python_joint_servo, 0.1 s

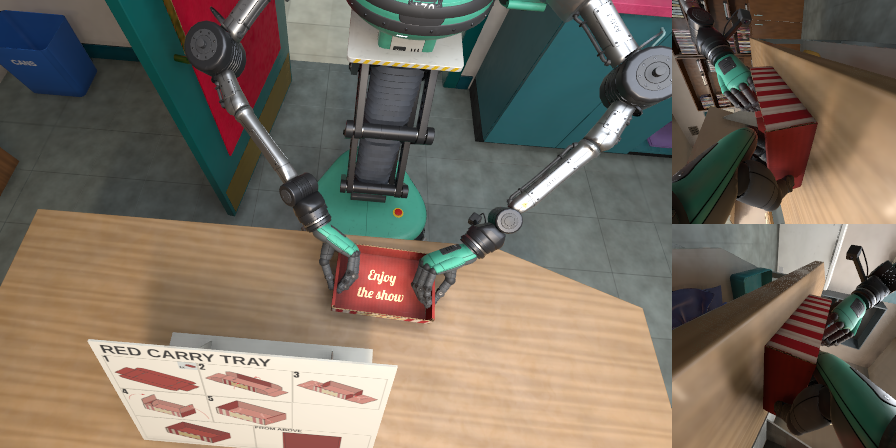R joints 47 46 -72 89 -140 11 125, 589 -120 28, 87 -4 -50, 0 100 -9, 1, tips 13 37 123, 21 54 124, 3 53 125, -12 51 121, -28 52 109. L joints 76 40 -108 82 4 0 12, 600 84 30, 78 -5 -62, 6 100 0, 1, tips 15 -39 122, 21 -55 122, 4 -56 123, -12 -58 122, -28 -60 110. Torso joints 344. Base. Camera 777 -133 765, -41 0 -91, -8 100 4
right.servo_j([0.818, 0.795, -1.265, 1.560, -2.435, 0.197, 2.178])
right.gripper.move(0.001)
right.move_thumb(0.013, 0.037, 0.123)
right.move_index(0.021, 0.054, 0.124)
right.move_middle(0.003, 0.053, 0.125)
right.move_ring(-0.012, 0.051, 0.121)
right.move_little(-0.028, 0.052, 0.109)
left.servo_j([1.321, 0.691, -1.886, 1.436, 0.064, -0.001, 0.202])
left.gripper.move(0.001)
left.move_thumb(0.015, -0.039, 0.122)
left.move_index(0.021, -0.055, 0.122)
left.move_middle(0.004, -0.056, 0.123)
left.move_ring(-0.012, -0.058, 0.122)
left.move_little(-0.028, -0.060, 0.110)
torso.move(0.344)
base.move(0.000, 0.000, 0.000)

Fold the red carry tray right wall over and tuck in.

right.servo_j([0.823, 0.788, -1.277, 1.548, -2.427, 0.188, 2.176])
right.gripper.move(0.000)
right.move_thumb(0.016, 0.066, 0.109)
right.move_index(0.020, 0.040, 0.118)
right.move_middle(0.004, 0.045, 0.122)
right.move_ring(-0.011, 0.044, 0.117)
right.move_little(-0.028, 0.053, 0.109)
left.servo_j([1.076, 0.720, -1.603, 1.446, -0.081, -0.025, 0.068])
left.gripper.move(0.000)
left.move_thumb(0.018, -0.065, 0.110)
left.move_index(0.020, -0.045, 0.119)
left.move_middle(0.005, -0.048, 0.120)
left.move_ring(-0.012, -0.055, 0.122)
left.move_little(-0.028, -0.057, 0.110)
